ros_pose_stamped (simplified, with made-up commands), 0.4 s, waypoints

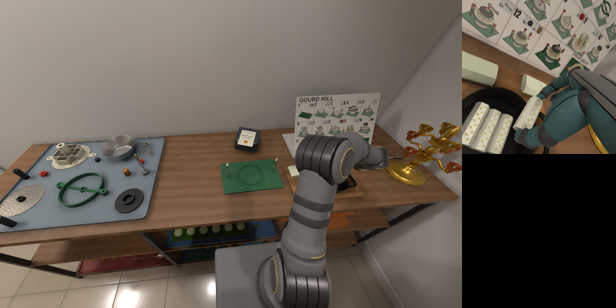R 413 -364 85, -1 0 -100, 86 -52 -1, 31, tips 13 9 104, 13 67 105, 5 38 53. Base. Head -6 47. Camera 19 150 662, 68 -7 -73, -10 -99 0
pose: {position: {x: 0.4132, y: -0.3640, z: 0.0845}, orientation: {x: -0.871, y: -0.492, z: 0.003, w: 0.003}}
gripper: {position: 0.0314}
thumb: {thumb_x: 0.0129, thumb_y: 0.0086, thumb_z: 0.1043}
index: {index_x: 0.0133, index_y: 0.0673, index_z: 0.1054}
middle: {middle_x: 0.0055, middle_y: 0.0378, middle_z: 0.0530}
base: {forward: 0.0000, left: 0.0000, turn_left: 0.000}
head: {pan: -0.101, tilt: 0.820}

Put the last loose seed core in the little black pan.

pose: {position: {x: 0.3932, y: -0.3517, z: 0.0737}, orientation: {x: -0.794, y: -0.608, z: 0.003, w: 0.002}}
gripper: {position: 0.0159}
thumb: {thumb_x: 0.0137, thumb_y: 0.0202, thumb_z: 0.1034}
index: {index_x: 0.0141, index_y: 0.0561, index_z: 0.1043}
middle: {middle_x: 0.0055, middle_y: 0.0374, middle_z: 0.0533}
base: {forward: 0.0000, left: -0.0001, turn_left: 0.000}
head: {pan: -0.103, tilt: 0.820}
